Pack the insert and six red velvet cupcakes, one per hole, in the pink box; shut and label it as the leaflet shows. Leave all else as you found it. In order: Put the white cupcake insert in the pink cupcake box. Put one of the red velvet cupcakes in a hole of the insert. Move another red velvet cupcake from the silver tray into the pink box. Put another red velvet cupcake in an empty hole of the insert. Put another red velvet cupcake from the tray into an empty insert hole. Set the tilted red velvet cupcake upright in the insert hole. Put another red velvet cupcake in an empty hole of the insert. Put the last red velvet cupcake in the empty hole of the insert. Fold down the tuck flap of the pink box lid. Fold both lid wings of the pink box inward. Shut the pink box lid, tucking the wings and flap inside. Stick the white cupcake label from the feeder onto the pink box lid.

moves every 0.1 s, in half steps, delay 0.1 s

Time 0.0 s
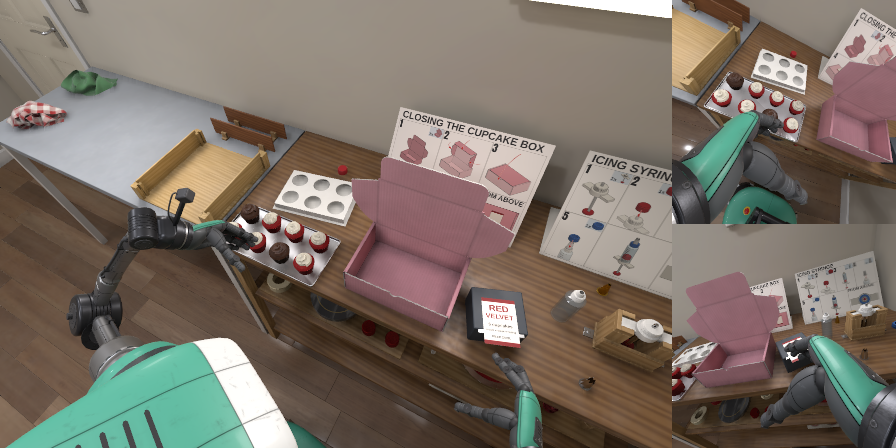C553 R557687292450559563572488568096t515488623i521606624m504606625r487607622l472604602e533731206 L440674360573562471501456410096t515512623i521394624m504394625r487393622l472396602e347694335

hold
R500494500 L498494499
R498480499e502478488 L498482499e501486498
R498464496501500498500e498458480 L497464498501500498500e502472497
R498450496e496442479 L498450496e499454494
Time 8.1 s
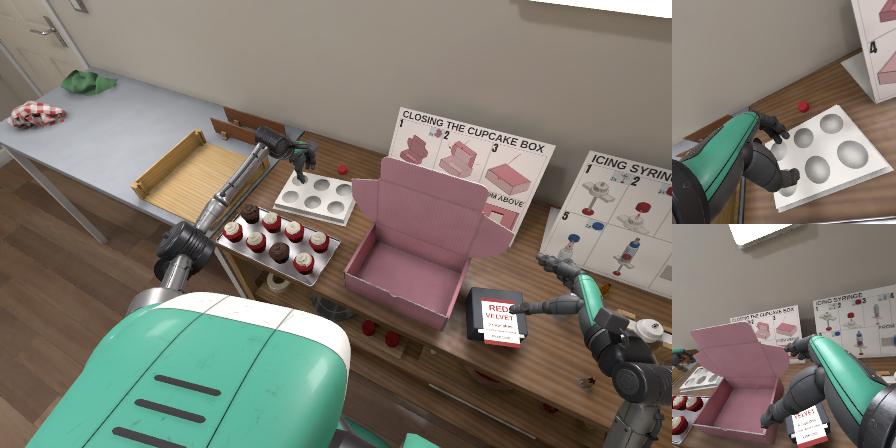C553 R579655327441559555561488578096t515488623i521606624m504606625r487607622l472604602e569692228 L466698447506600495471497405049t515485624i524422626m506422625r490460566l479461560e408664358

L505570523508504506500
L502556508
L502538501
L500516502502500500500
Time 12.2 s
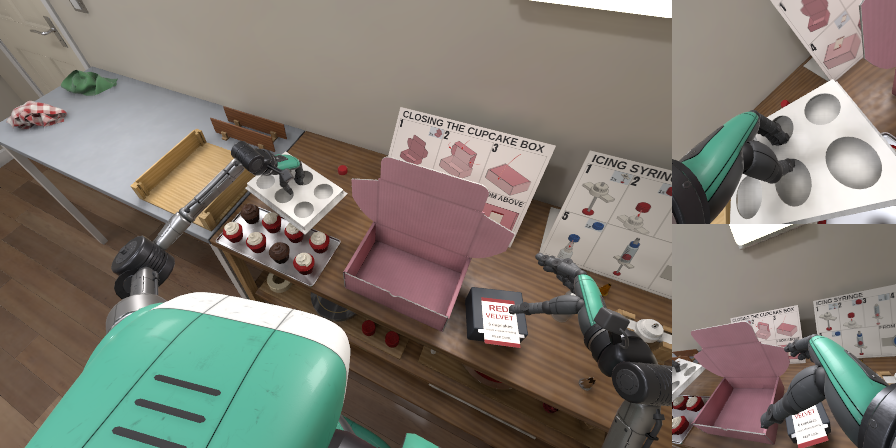C553 R579655327441559555561488579096t515488623i521606624m504606625r487607622l472604602e569693228 L458695426500600502442501419010t515468624i523442625m506442624r490458556l478458551e384665348

L534494400498492500500
L561494408498490500500
L580494420496490499500
L591494430495492497500
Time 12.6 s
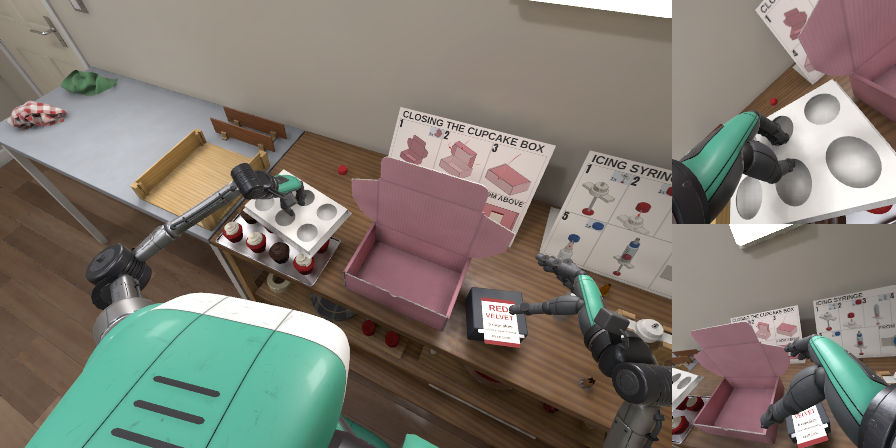C553 R579655327441559555561488579096t515488623i521606624m504606625r487607622l472604602e569693228 L463694405500600501446501416010t515468624i523442625m506443624r490457556l478458551e377664344

L594494437497494497500t501489496
L596494443497496497500e572526528
L597494447495498495500
L598494446495498495500t502487497m500505498
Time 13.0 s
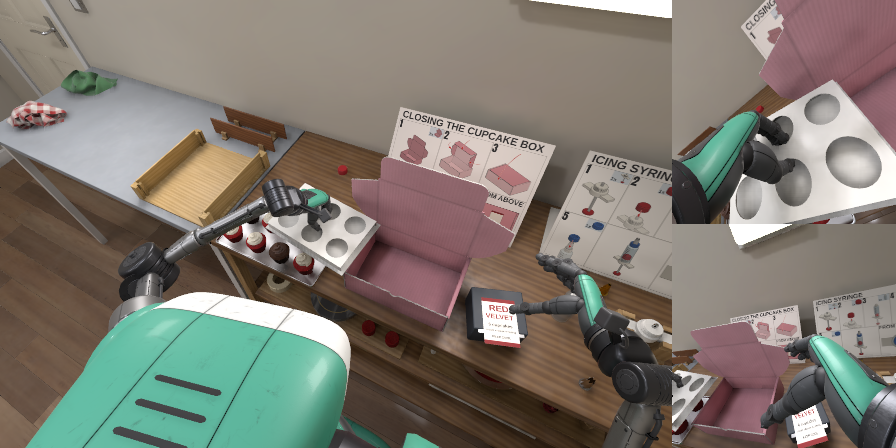C553 R579655327441559555561488578096t515488623i521606624m504606625r487607622l472604602e569692228 L482692392503600499450500413010t515468624i523443625m506442624r490457556l478458551e390670349

L598494446497498495500i500504498
L598494446497498495500
L599494448497498495500t502487496
L599494448497498495500
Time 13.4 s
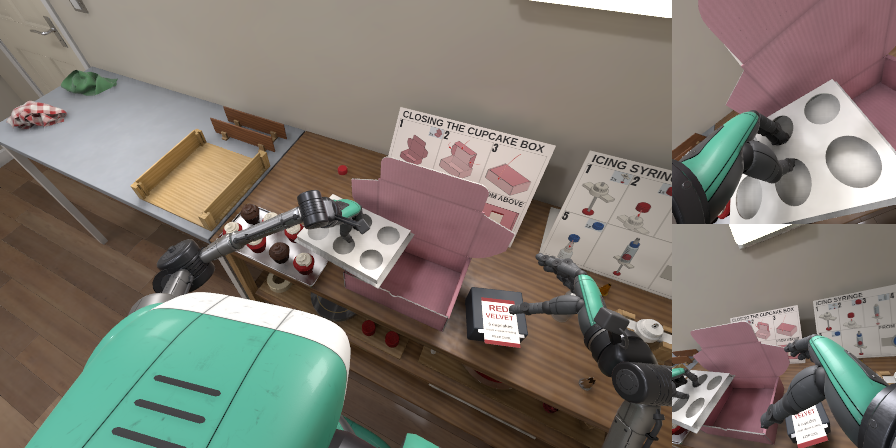C553 R579655327441559555561488578096t515488623i521606624m504606625r487607622l472604602e569692228 L503691381506600496451500413009t515467624i524442625m507443624r490457556l478458551e408675353

L590498453499498494500
L578508464499498494500
L562520475
L550530486e536504494
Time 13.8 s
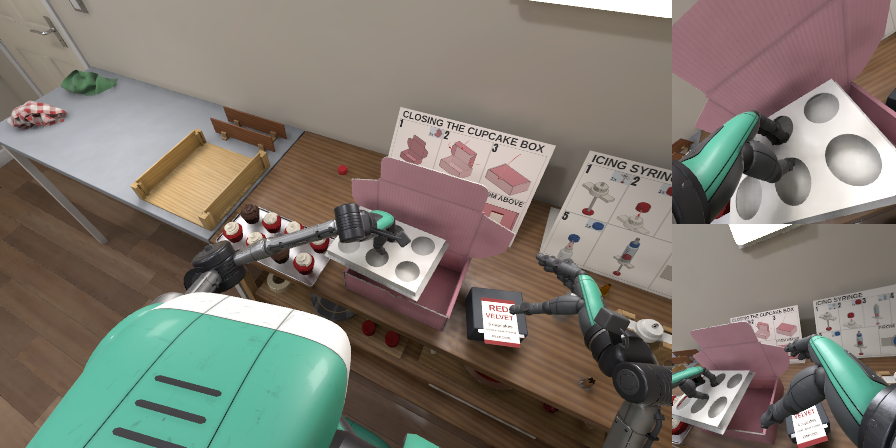C553 R579655327441559555561488578096t515488623i521606624m504606625r487607622l472604602e569692228 L522691371510599495453500412009t515466624i524442625m507443624r490457556l478458551e426677353

L536528496t501489496i499505499m499505497
L522522499
L510512500
hold
